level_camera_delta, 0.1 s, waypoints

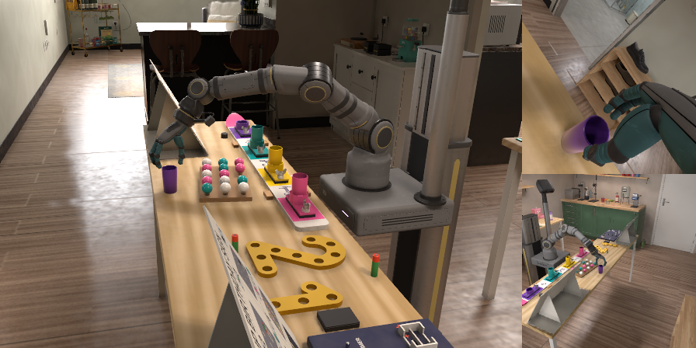R -244 501 1356, 0 100 0, -87 0 -49, 49, tips 13 8 105, 18 70 105, 4 70 105. Base. Camera 589, 1 36 93, 100 -2 0

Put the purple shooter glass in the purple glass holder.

R500515500500500500501t500500500i500500500m500501500 B500499500
